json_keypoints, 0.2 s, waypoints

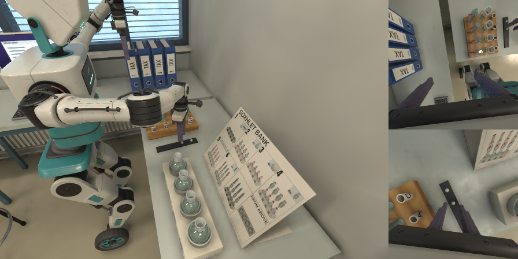R 490 -131 60, 0 0 -100, -50 -86 0, 38. L 300 299 352, 0 0 -100, 0 -100 0, 128. Base. Camera 322 -805 672, 25 73 -63, 95 -31 2
{"right": {"points": [489.7, -130.9, 180.4, 504.6, -105.8, 60.4, 475.1, -156.3, 60.4]}, "left": {"points": [299.8, 299.5, 472.1, 299.9, 225.4, 352.1, 299.8, 373.4, 352.0]}, "base": [0.0, 0.0, 0.000]}

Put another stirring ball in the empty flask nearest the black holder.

{"right": {"points": [490.5, -131.5, 154.9, 505.8, -106.1, 35.0, 476.3, -156.6, 34.8]}, "left": {"points": [299.7, 299.4, 472.1, 299.9, 225.3, 352.1, 299.7, 373.3, 352.0]}, "base": [-0.6, 0.0, 0.000]}
